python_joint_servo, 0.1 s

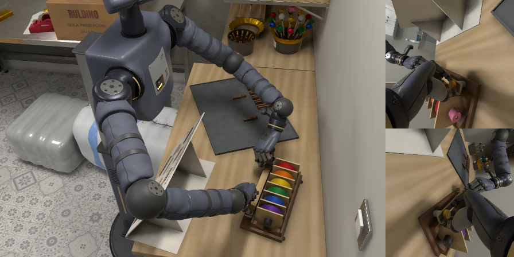R joints 80 54 -120 99 132 -22 -114, 477 -179 75, 42 14 -90, -32 95 0, 16, tips 14 23 124, 16 65 125, 7 44 68, -10 40 61, -21 40 54. L joints 43 25 -59 80 88 -68 -107, 502 22 74, 32 -30 -90, 68 73 0, 9, tips 15 -30 124, 15 -64 125, 6 -45 63, -10 -43 56, -22 -42 51. Torso joints 845. Base. Camera 569 -931 1170, -25 67 -69, 95 31 -4
right.servo_j([1.388, 0.934, -2.099, 1.723, 2.305, -0.383, -1.984])
right.gripper.move(0.016)
right.move_thumb(0.014, 0.023, 0.124)
right.move_index(0.016, 0.065, 0.125)
right.move_middle(0.007, 0.044, 0.068)
right.move_ring(-0.010, 0.040, 0.061)
right.move_little(-0.021, 0.040, 0.054)
left.servo_j([0.752, 0.440, -1.025, 1.395, 1.544, -1.190, -1.867])
left.gripper.move(0.009)
left.move_thumb(0.015, -0.030, 0.124)
left.move_index(0.015, -0.064, 0.125)
left.move_middle(0.006, -0.045, 0.063)
left.move_ring(-0.010, -0.043, 0.056)
left.move_little(-0.022, -0.042, 0.051)
torso.move(0.845)
base.move(0.000, 0.000, 0.000)

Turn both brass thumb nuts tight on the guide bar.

right.servo_j([1.303, 0.903, -1.948, 1.589, 2.337, -0.693, -2.236])
right.gripper.move(0.000)
right.move_thumb(0.016, 0.039, 0.121)
right.move_index(0.017, 0.053, 0.121)
right.move_middle(0.007, 0.044, 0.072)
right.move_ring(-0.010, 0.040, 0.064)
right.move_little(-0.021, 0.039, 0.058)
left.servo_j([0.751, 0.441, -1.026, 1.398, 1.544, -1.190, -1.868])
left.gripper.move(0.000)
left.move_thumb(0.017, -0.052, 0.116)
left.move_index(0.019, -0.044, 0.118)
left.move_ring(-0.011, -0.044, 0.055)
left.move_little(-0.021, -0.041, 0.051)
